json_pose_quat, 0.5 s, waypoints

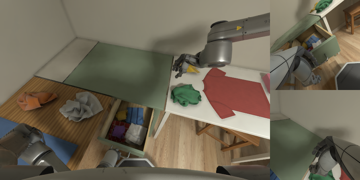R 572 -220 1064, 2 26 -97, 100 -9 0, 34, tips 14 25 134, 25 76 135, 7 76 135, -11 76 132. L 193 107 748, -6 2 -100, -96 26 6, 31, tips 14 -24 134, 25 -70 135, 6 -74 135, -11 -72 131. Base. Head 0 53. Camera 128 0 1504, 60 0 -80, 0 -100 0
{"right": {"position": [0.572, -0.220, 1.064], "rotation": [0.089, -0.730, -0.671, -0.096], "gripper": 0.034, "thumb": [0.014, 0.025, 0.134], "index": [0.025, 0.076, 0.135], "middle": [0.007, 0.076, 0.135], "ring": [-0.011, 0.076, 0.132]}, "left": {"position": [0.193, 0.107, 0.748], "rotation": [0.018, 0.607, -0.794, -0.024], "gripper": 0.031, "thumb": [0.014, -0.024, 0.134], "index": [0.025, -0.070, 0.135], "middle": [0.006, -0.074, 0.135], "ring": [-0.011, -0.072, 0.131]}, "base": [0.000, 0.000, 0.000], "head": [0.000, 0.930]}

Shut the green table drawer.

{"right": {"rotation": [0.089, -0.730, -0.670, -0.097], "thumb": [0.014, 0.026, 0.134], "middle": [0.007, 0.077, 0.136]}, "left": {"position": [0.175, 0.108, 0.695], "rotation": [0.005, 0.602, -0.799, -0.006], "gripper": 0.017, "thumb": [0.016, -0.031, 0.134], "index": [0.025, -0.060, 0.135], "middle": [0.006, -0.066, 0.135], "ring": [-0.011, -0.063, 0.131]}, "head": [0.001, 0.931]}
